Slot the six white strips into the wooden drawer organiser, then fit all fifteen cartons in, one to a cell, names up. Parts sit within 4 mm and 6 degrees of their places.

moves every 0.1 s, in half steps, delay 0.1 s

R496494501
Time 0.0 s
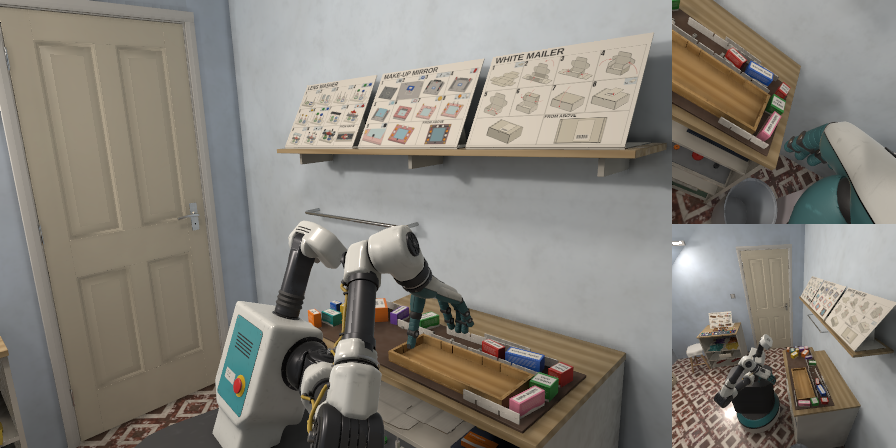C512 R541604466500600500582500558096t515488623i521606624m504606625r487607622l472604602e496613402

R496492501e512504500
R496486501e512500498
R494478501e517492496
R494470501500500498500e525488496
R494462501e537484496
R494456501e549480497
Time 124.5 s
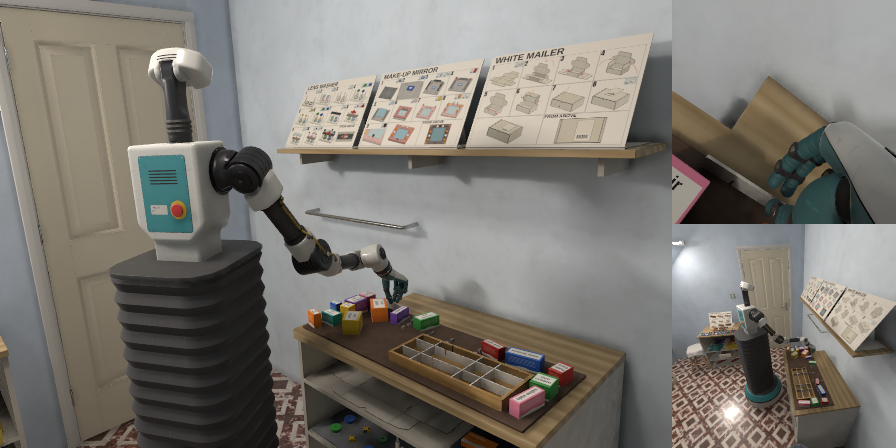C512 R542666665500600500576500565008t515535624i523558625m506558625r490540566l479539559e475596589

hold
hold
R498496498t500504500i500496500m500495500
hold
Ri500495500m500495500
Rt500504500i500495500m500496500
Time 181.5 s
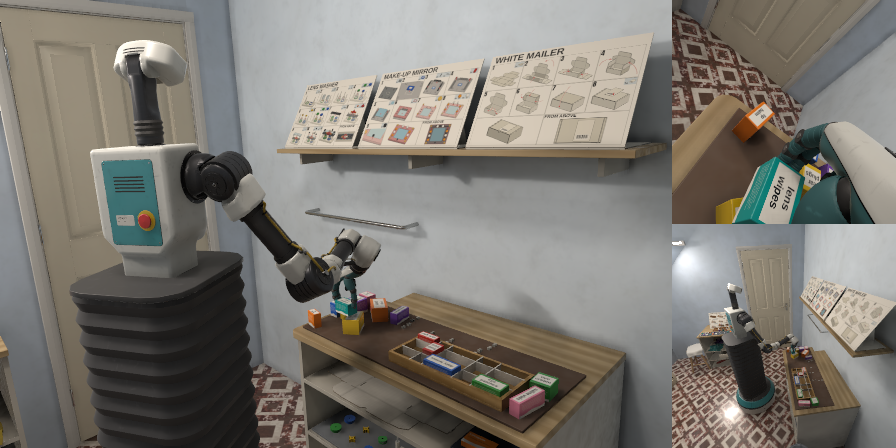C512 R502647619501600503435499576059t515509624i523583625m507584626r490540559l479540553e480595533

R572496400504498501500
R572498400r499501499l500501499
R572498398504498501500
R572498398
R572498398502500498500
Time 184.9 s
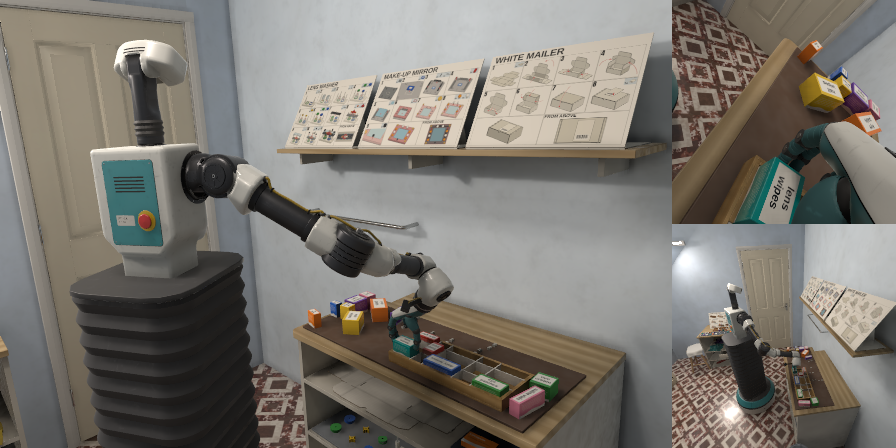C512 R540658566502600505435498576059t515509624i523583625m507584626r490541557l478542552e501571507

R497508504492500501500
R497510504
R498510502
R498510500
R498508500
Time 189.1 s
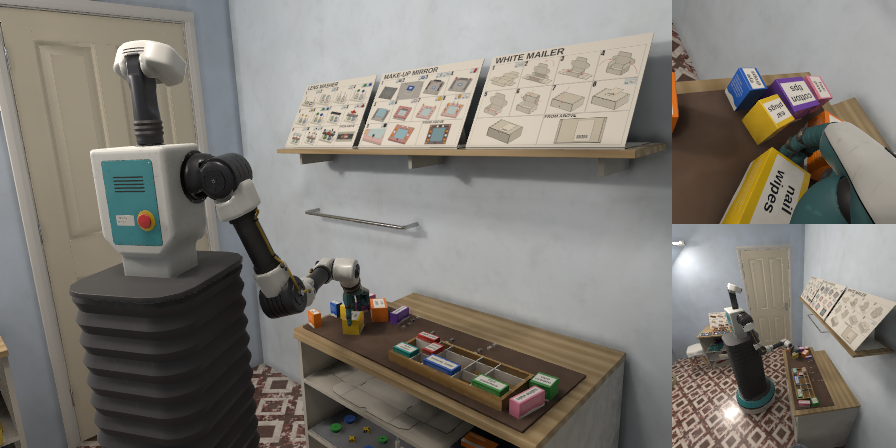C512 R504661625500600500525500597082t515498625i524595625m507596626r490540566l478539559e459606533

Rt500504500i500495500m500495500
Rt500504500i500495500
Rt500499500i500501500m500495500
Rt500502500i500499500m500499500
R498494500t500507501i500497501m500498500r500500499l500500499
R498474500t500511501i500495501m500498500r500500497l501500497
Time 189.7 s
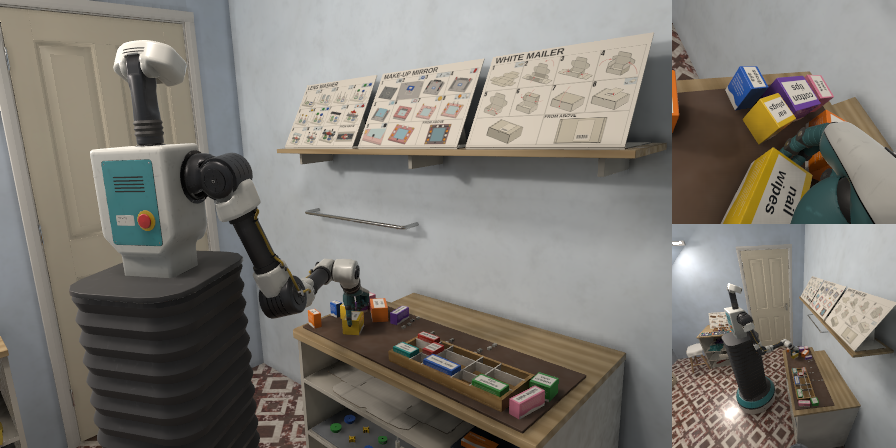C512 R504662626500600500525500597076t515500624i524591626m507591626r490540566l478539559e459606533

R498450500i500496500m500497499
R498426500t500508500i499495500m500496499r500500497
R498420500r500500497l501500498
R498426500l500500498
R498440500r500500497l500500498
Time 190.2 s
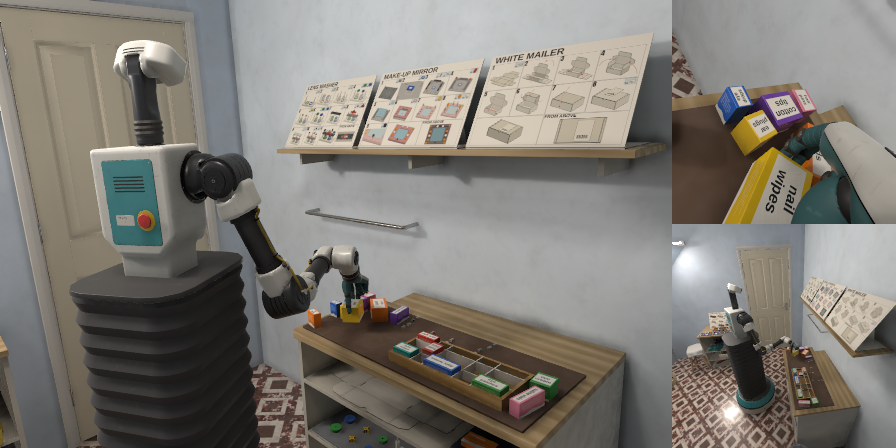C512 R504647625501600501525499597074t515502624i523591626m507591625r490540561l479540555e462605531

R498462500i500496500r500501497l500500498
hold
Rr500501498l500501498
hold
hold
Rr500501499l500501499
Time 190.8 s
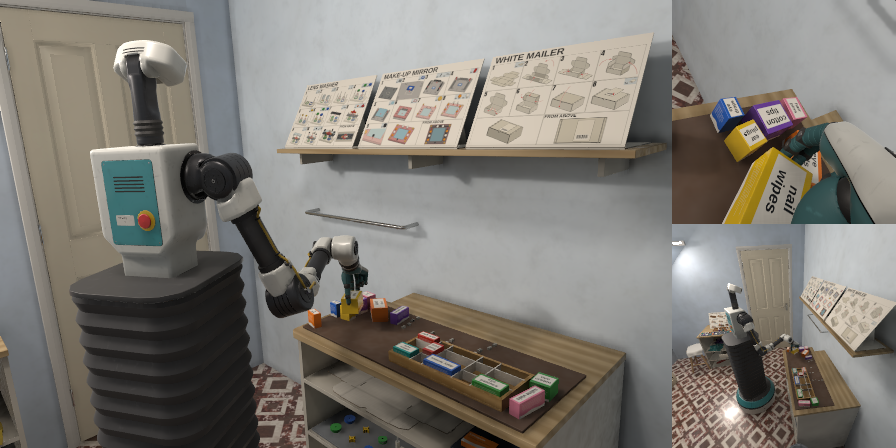C512 R504643625500600500525500597074t515502624i524591625m507591625r490541557l478541552e464604531

hold
B499498500
Rr499501499l500501499 B498494499
B496489498
B494484497
B492480496
B491476495
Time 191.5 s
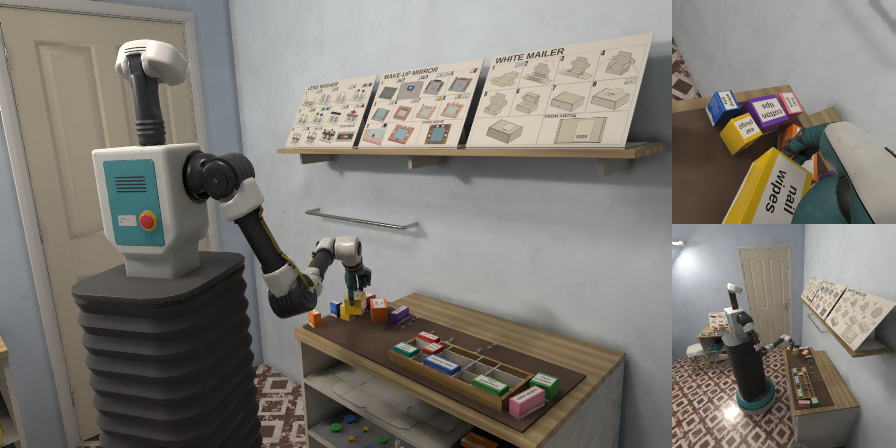C512 R508643622500600500526500597074t515502624i524591625m507591625r490542556l478542551e469604526

B490472494
B488468494
B487464493
B486462493
B485459492
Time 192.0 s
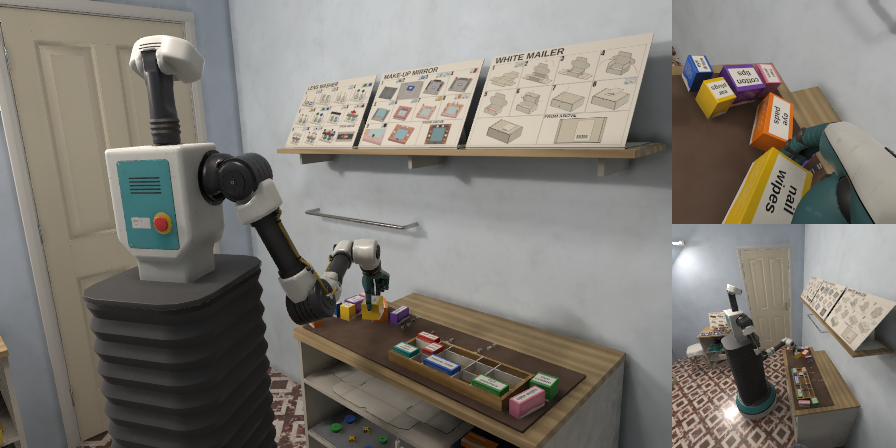C512 R526643607500600500528500596074t515502624i524591625m507591625r490542556l478542551e483604513

B484458491
B483456491
B482454491
B482453491
B483454491
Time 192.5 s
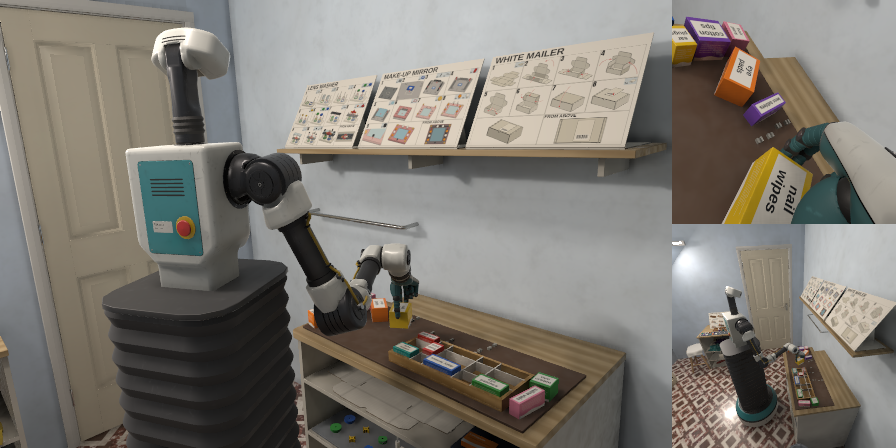C512 R544643589500600500531500595074t515502624i524591625m507591625r490542556l478542551e501604495

B483454491
B483455491
B483456491
B484458492
B485460492
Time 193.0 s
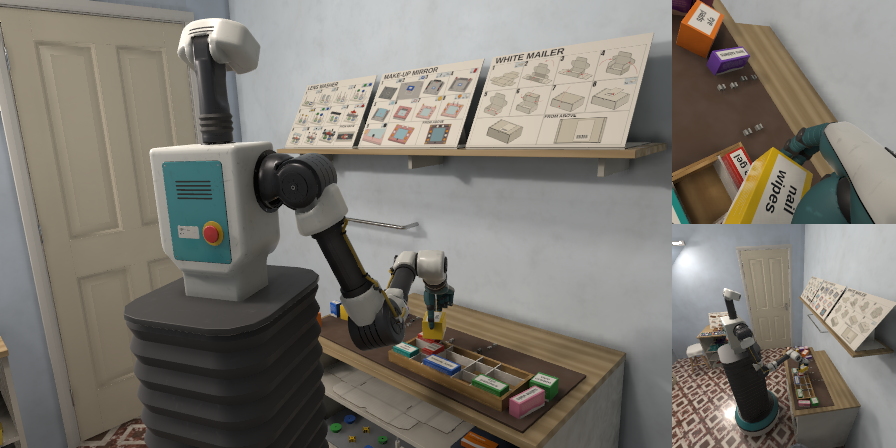C512 R566643568500600500534500594074t515502624i524591625m507591625r490542556l478542551e519604476

B486462493
B487466493
B488469494
B490473495
B492477496
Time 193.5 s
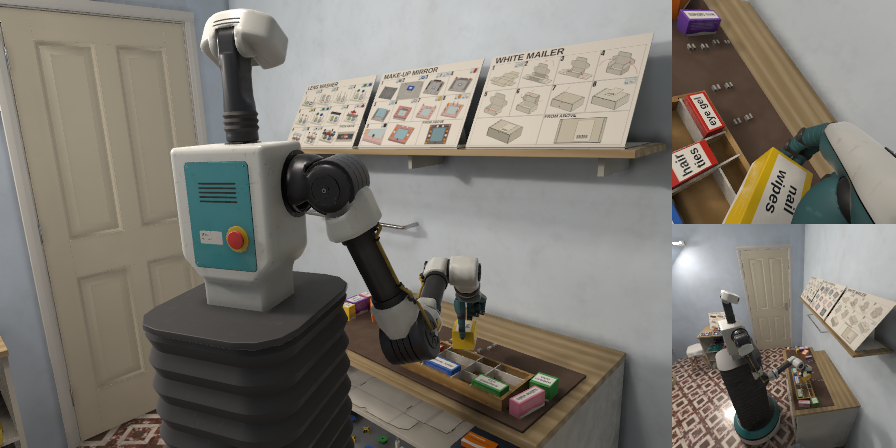C512 R581643552500600500536500593074t515502624i524591625m507591625r490542556l478542551e531604461

R497498504498500500500 B493481496
R498498502 B495486497
B496490498
hold
R498496502
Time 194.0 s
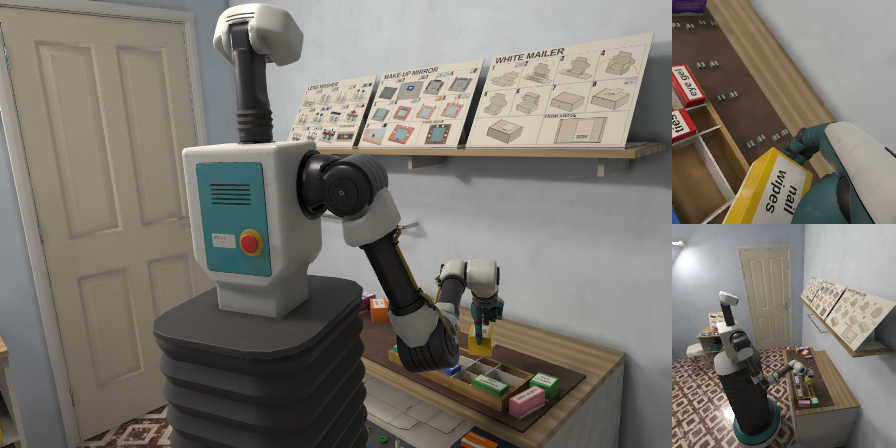C512 R588643545500600500537500593074t515502624i524591625m507591625r490542556l478542551e536604456

hold
hold
hold
Rt501508501m499497501r500501500
hold
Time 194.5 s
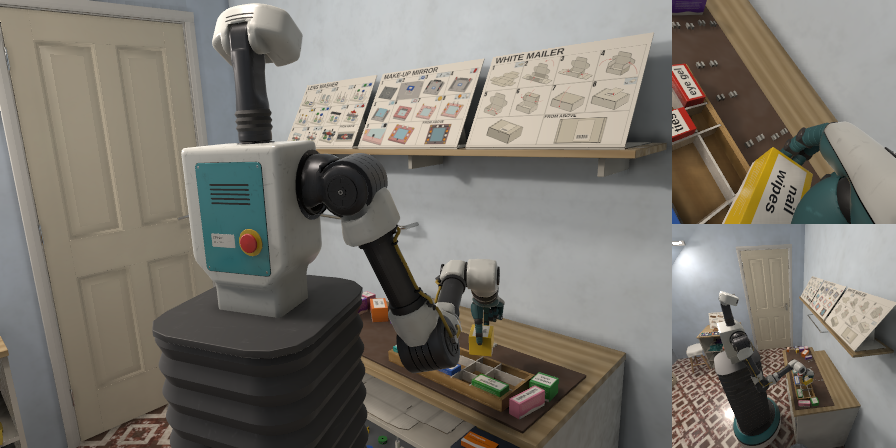C512 R588643545500600500537500593074t515502624i524591625m506591625r490542556l478542551e537604456

hold
hold
R498496500500498500500
R501496494500490500500
R502496486500480498500
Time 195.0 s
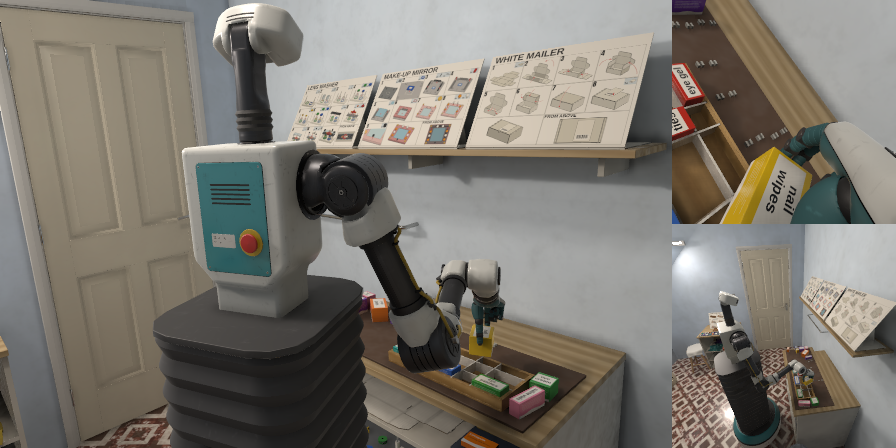C512 R588643545500600500537500593074t516502625i524591625m506591626r490543556l478542551e537604456

R505496479500470498500
R506498475500462498500
R508498473502458498500
R506498473502458498500
R506498473502458498500
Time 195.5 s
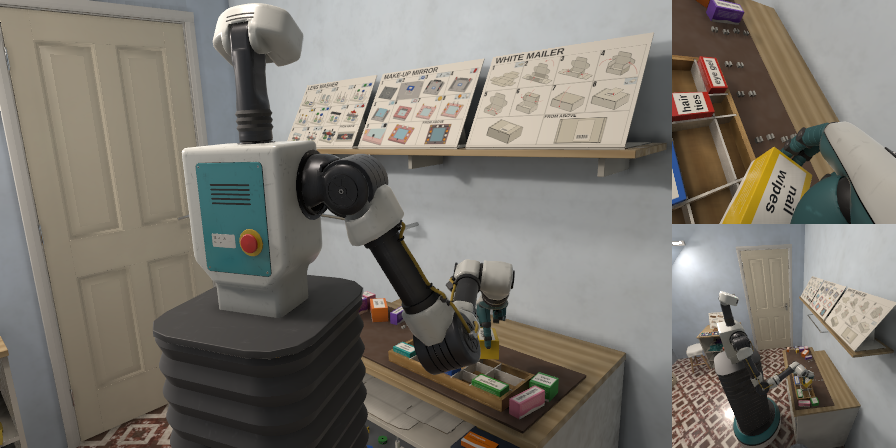C512 R590643540502600501510499599074t516502625i524591625m506591626r490543556l478542551e547599447

R506498473502458498500
R508496473502458498500
R508496473502458498500
R508498473500458498500
R506498473502458498500t499508500m501496499
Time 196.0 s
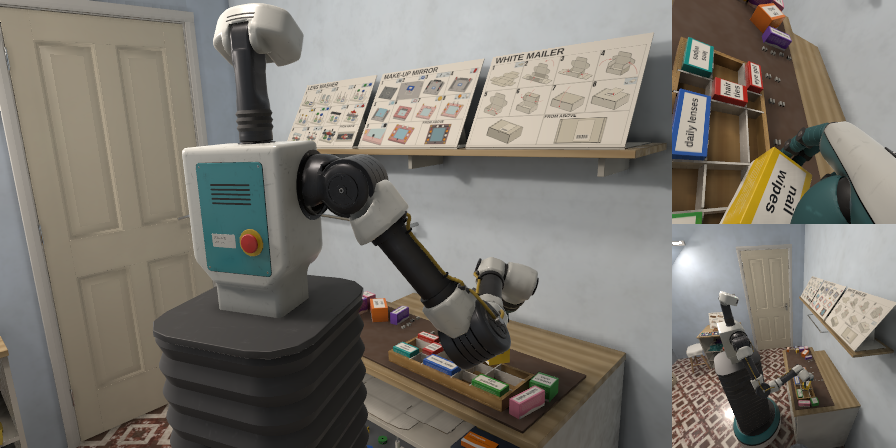C512 R592643533503600503476498597074t516502625i524591625m506591626r490543556l478542551e556591442

R506498473502458500500
R506498473502458500500
R508500473502460500500
R508504475502462498500
R505516481502468500500
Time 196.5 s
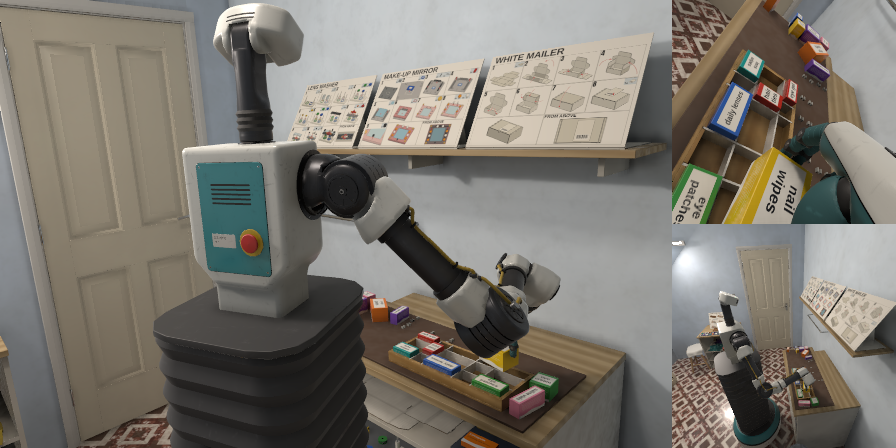C512 R594644527502600506445496584074t515502624i524591625m507591625r490543556l478542551e562587442

R502524486500476500500
R499518492
hold
hold
R498496500500500500500
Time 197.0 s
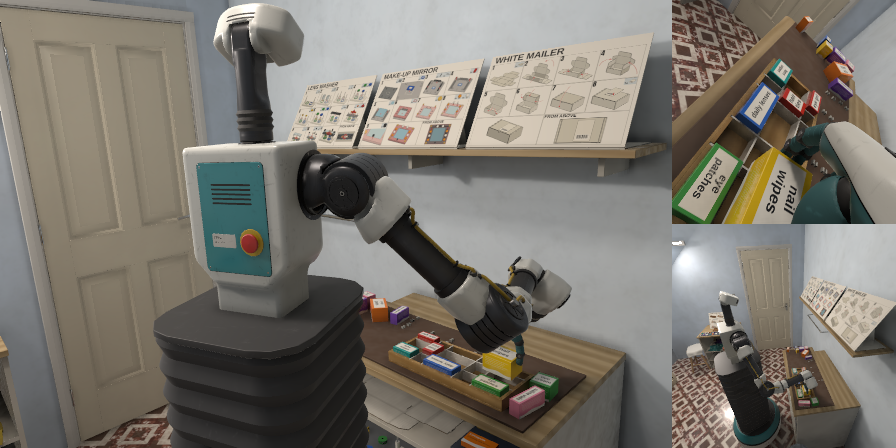C512 R595648524501600507434496575074t515502624i524591625m507591625r490543556l478542551e561587445

hold
Rt501508500
R498500502
R498504500
R498508500
R498510500
R498510502
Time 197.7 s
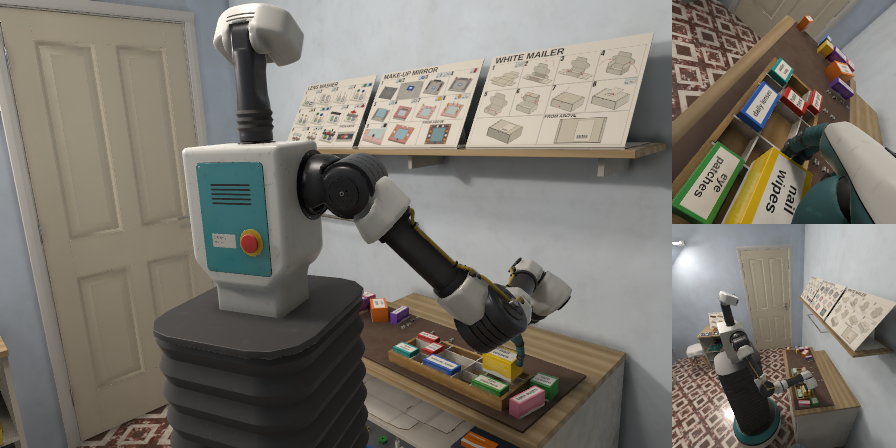C512 R595649524501600507434496575074t515502624i524591625m507591625r490543556l478542551e561588446

R498510502500502500500
R498510502
R498508500
R498506500
R498504498
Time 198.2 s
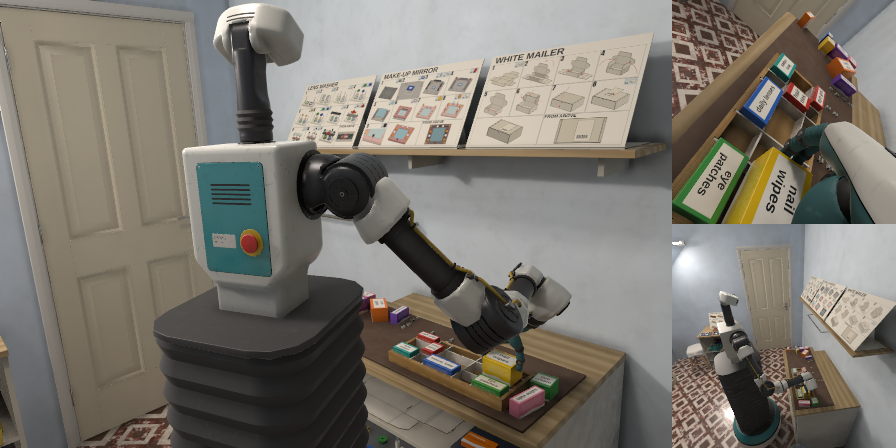C512 R595652524501600507435496576074t515502624i524591625m507591625r490543556l478542551e560589447

R499502496
R498504498498500500500
R500506502496500501500
R499508504494500501500
R499508504494500501500
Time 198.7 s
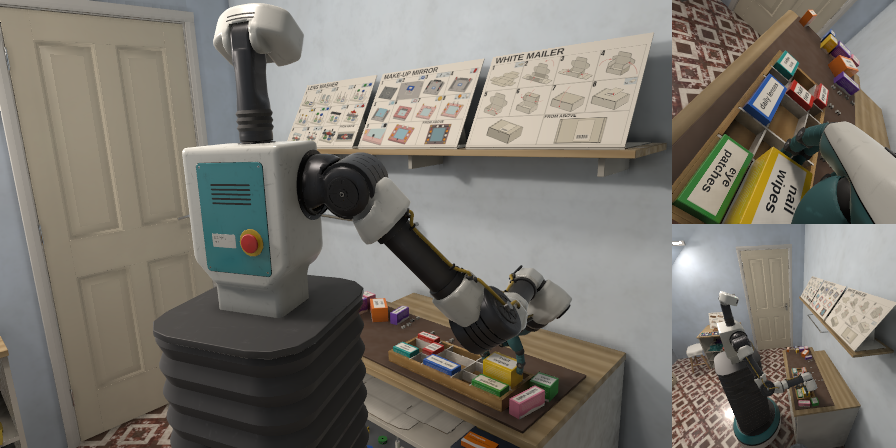C512 R595654524501600505435496576074t515502624i524591625m507591625r490543556l478542551e559590450

R499508504494500501500
R499510504494500501500
R497510504494500501500
R498510502
R498508502
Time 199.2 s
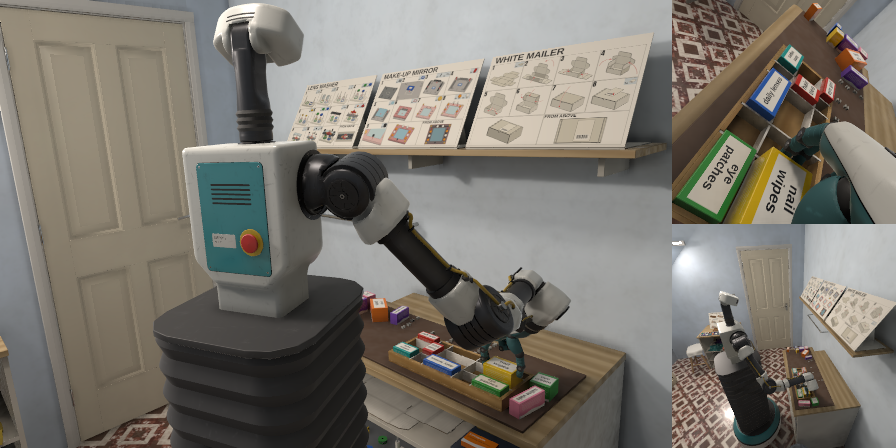C512 R595658525499600500435499576074t515502624i524591625m507591625r490543556l478542551e558591455

R498508500
R496508499
R496504499
hold
hold
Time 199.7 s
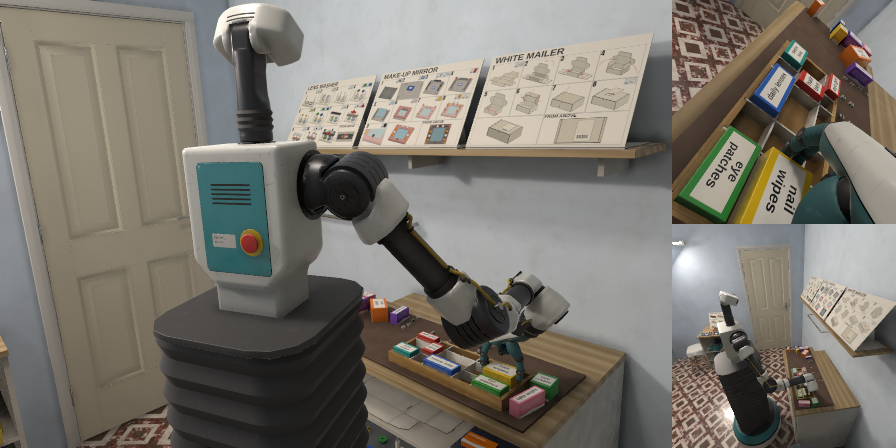C512 R595660525499600500435500576074t515502624i524591625m507591625r490543556l478542551e557592456

hold
hold
R500496498
hold
hold
Rt502508501m499496500
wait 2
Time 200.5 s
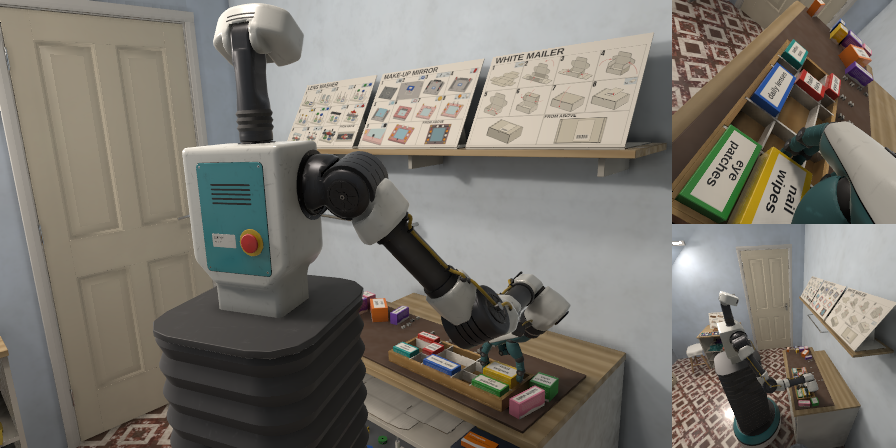C512 R595660525499600500435499576074t516502624i524591625m506591625r490543556l478542551e558592456

Rt500504500i500498500m500498500
Rt499500500i500499500m501500500
R498494500t499498500i500502500m500502500
R498490500t500496500i500504500m500504500
R498474500t500493500i500507500m500507500r500499502l500499501
R496458499t500495500m500505500r500500504l501497503
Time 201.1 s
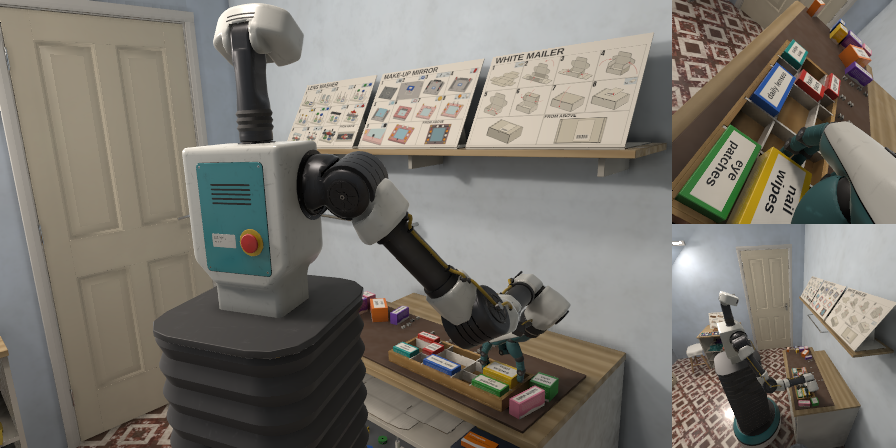C512 R595659525500600500435500576081t515499624i524594625m506594625r490543556l478542551e558591455

R496448499i500503500r500499504l501498506
R496454499r500498506l501498505
R496468499t500501500i500499500r500498505l500500502
Rr500499504l500500502
hold
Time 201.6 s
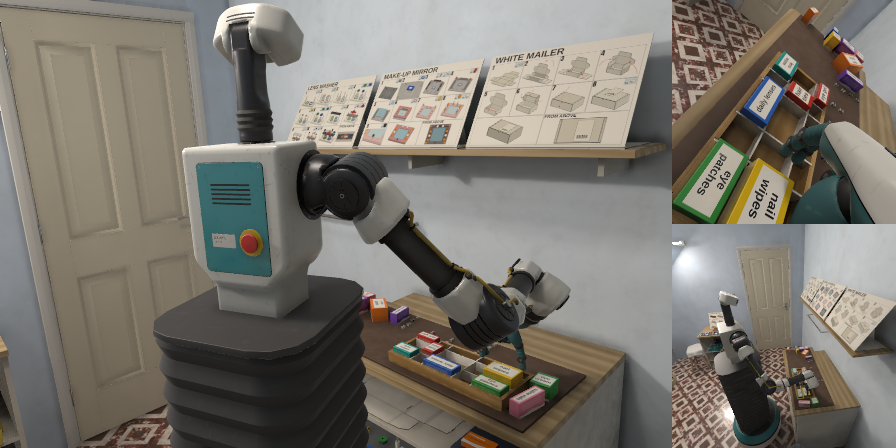C512 R595650524500600500435500576088t515495624i524598625m506598625r490540564l478539556e560589451

Rr500500502l501499502
Rl501500502
B502502502
B507508508
B514518517
B522528526
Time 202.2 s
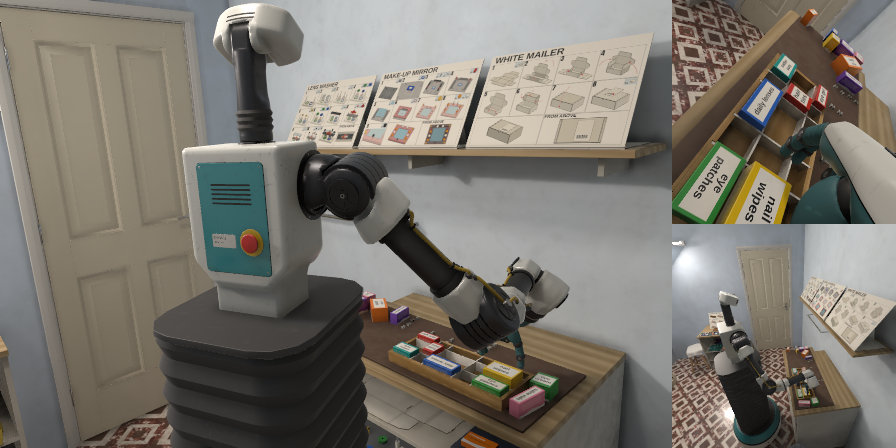C512 R593650530499600501433499574087t515496624i524598625m506598625r490540566l479539559e559589457

R494498511 B529536534
B535544542
B538549546
B541554550
B542554551
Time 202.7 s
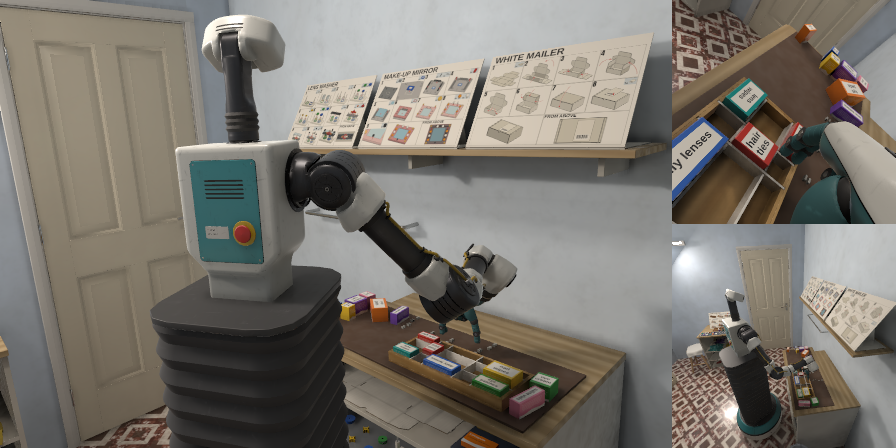C512 R568651575499600500423500564087t515496624i524598625m506598625r490540566l479539559e546589496

B541554551
B540552549
B537548545
B532541540
B526534533
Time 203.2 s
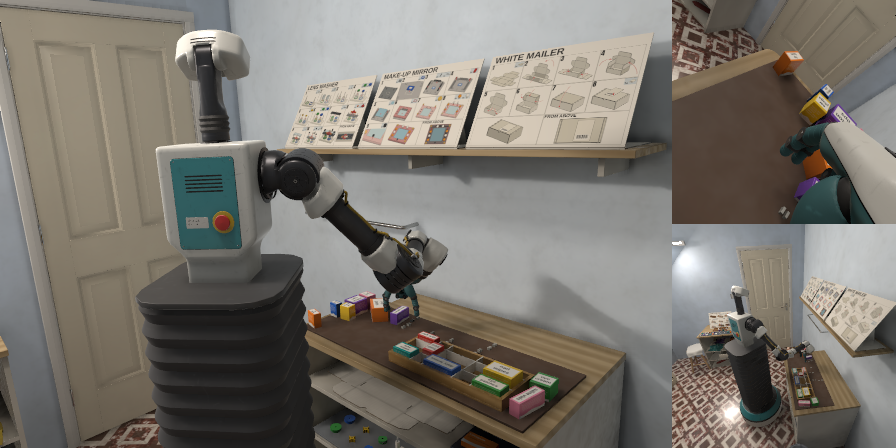C512 R536651616500600500414500551087t515496624i524598625m506598625r490540566l479539559e525589538

B520525524
B513515514
hold
hold
hold
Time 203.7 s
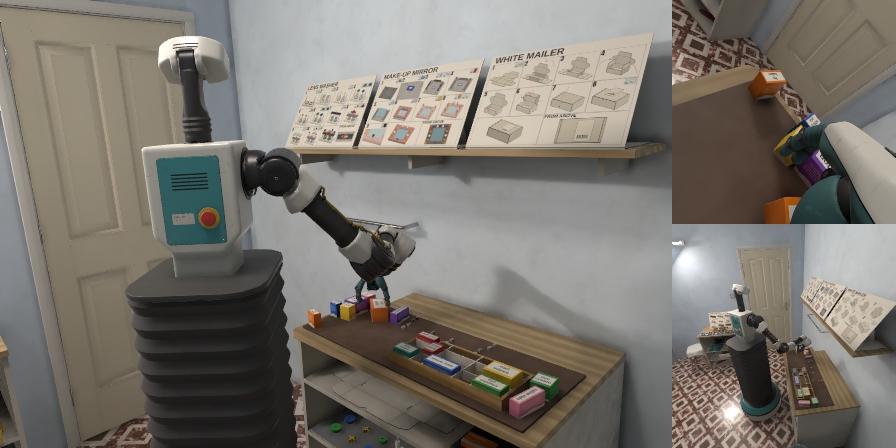C512 R522651630500600500411500546087t515496624i524598625m506598625r490540566l479539559e518589548

hold
hold
hold
hold
hold
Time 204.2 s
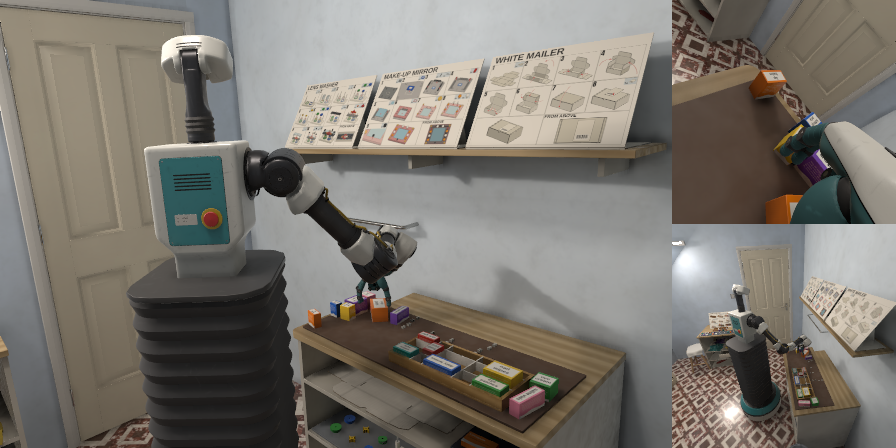C512 R522650630500600500411500546087t515496624i524598625m506598625r490540566l479539559e518589549

hold
hold
hold
R487496520500506500500t500502500i500497500m500498500
R475498545500514500500t500505500i500494500m500495500
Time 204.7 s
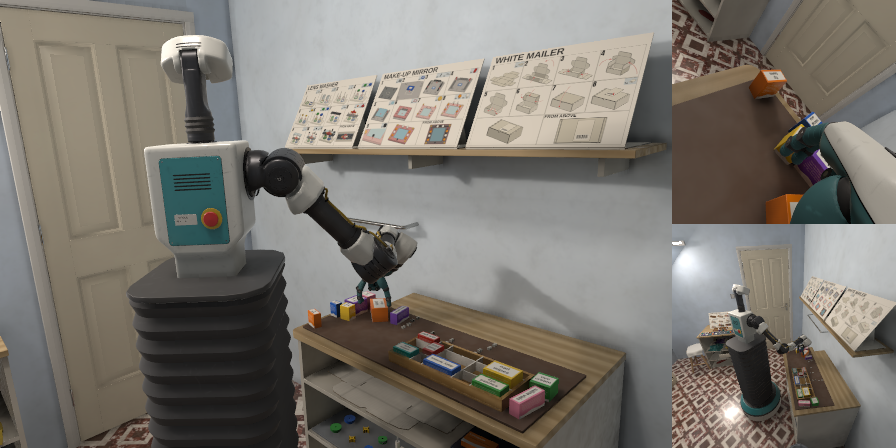C512 R523650630499600500411500546087t515496624i524598625m506598625r490540566l479539559e517589549

R463498571500522500500i500494500
R457500582500526498500t500505500i500494500m500495500
R454498592500528498500t500505500m500495500
R454500592500530498500t500502500i500498500m500499500
R457502586500528498500t500507500i500496500m500497500r500500498l500500499
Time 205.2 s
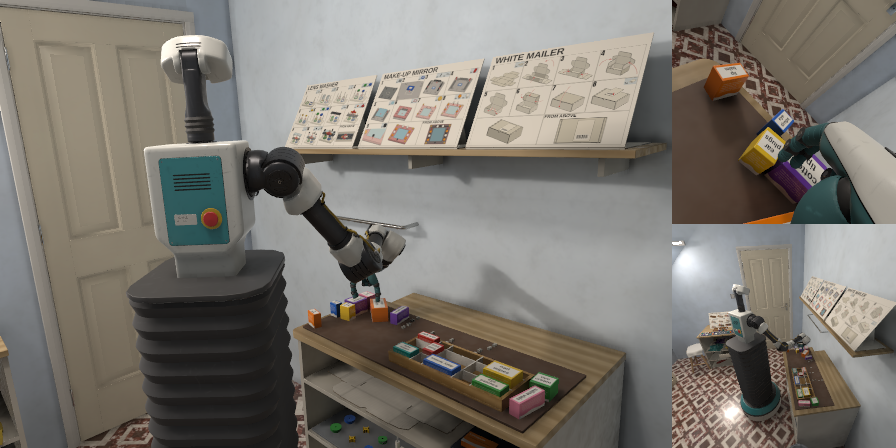C512 R514651648499600500421500562072t516503624i524589625m506591625r490540566l479539559e505593564

R460506577502526498500t500502500i500498500m500499500r500500499l500499500
R471514558502518498500t500507500i500497500m500496500r500500498l500500499
R480520539502514498500t499498500i500502500m500499500r500500501l500500501
R489516519
R493506507
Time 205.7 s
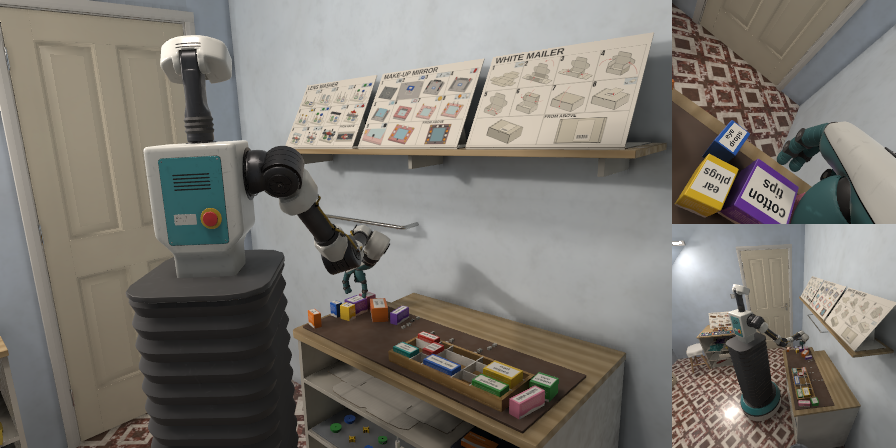C512 R507655663500600500433500574065t515507625i524587625m506588625r490540565l478539559e495591575

R498498500500500500500
hold
hold
hold
R496506497
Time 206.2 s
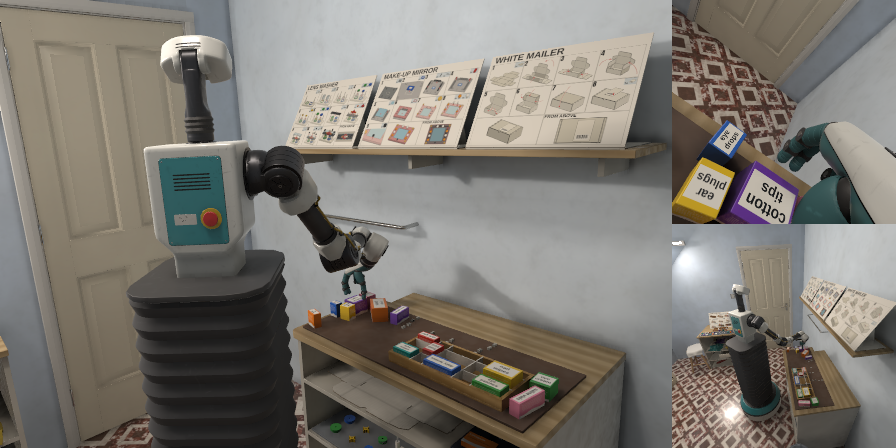C512 R507655663500600500433500574068t515505625i524589625m506589625r490540566l478539560e495591576

R496516497
R496522497
R498520498t500504500i500494500m500495500
R498514498
Rt500504500i500494500m500495500
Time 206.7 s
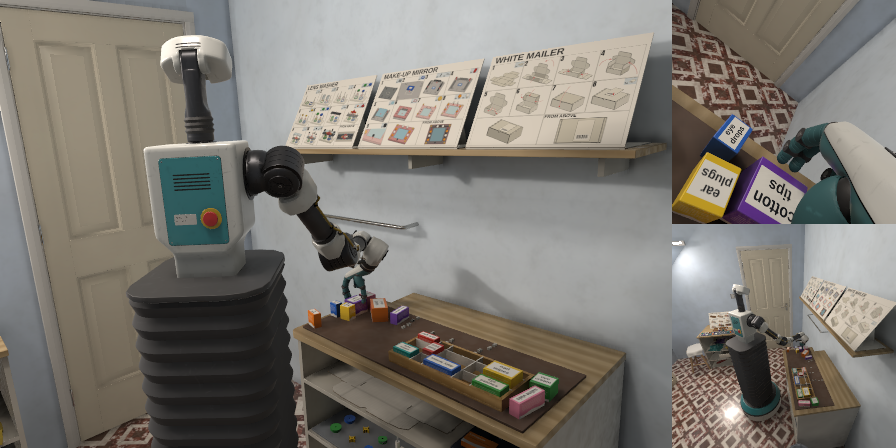C512 R507660663500600500433500574061t515508625i524583625m506584625r490540566l478539560e494590577

Rt500504500i500495500m500495500
Rt500504500i500495500m500495500
Rt500504500i500495500m500495500
Rt500499500i500499500m500495500
Rt500502500i500499500m500499500
R498494498t501508500i500498500m500498499r500500498l501500498
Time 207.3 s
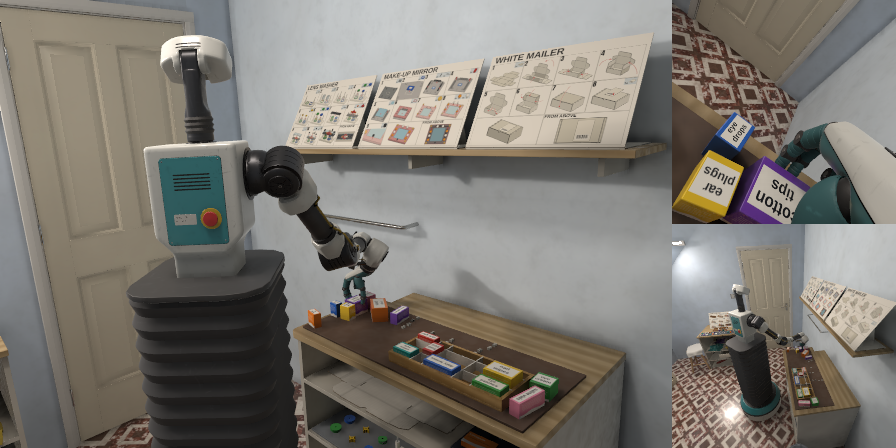C512 R507660663500600500433500574054t515509625i524579625m506579626r490540566l478539560e494590578

R498472498t501510499i499496500m500498499r500500497
R498446498m500496499l501501497
R498422498i499494499m500495499r500500497
R498414498r500500497l501500498
R498420498l500500498
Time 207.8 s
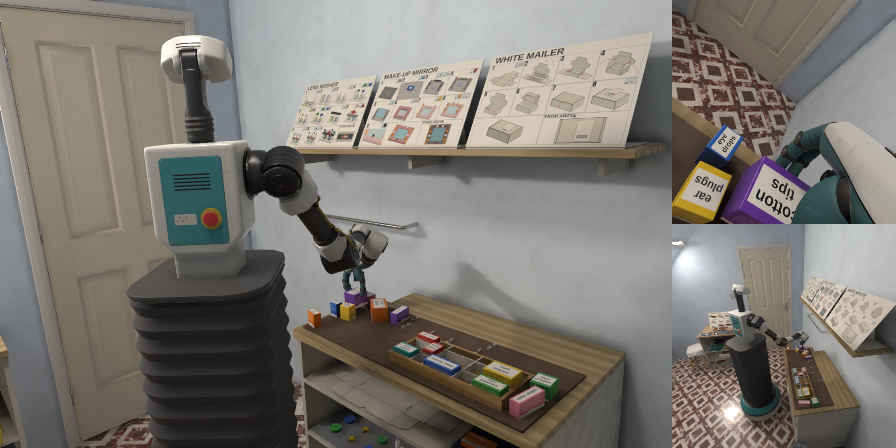C512 R507649663500600500433500574052t515511624i523578625m506579625r490540562l479540556e496592574

R498434498t500509500i500496500r500500497l500500498
R496460497500500500500
Rr500501497l500501498
hold
hold
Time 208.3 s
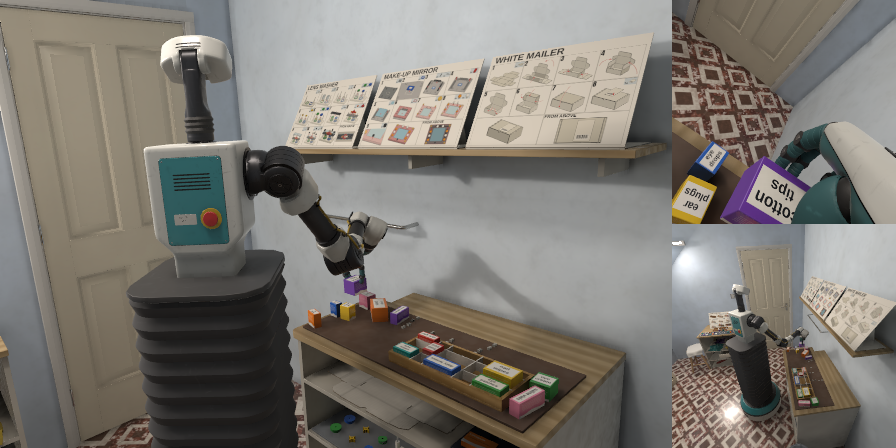C512 R507641663500600500433500574052t515511625i524578625m506578625r490541558l478541553e498592572

Rr500501498l500501498 B498498502
B493493507
B485486515
B478479522
B473475527
B471473529
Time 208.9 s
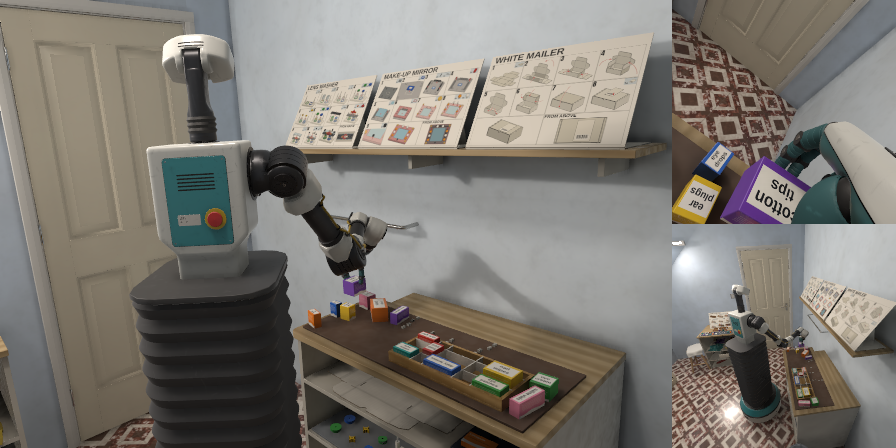C512 R507641661500600500430500571052t515511625i524578625m506578625r490542556l478542551e504592568

B470473529
B474476526
B480481520
B488488512
hold
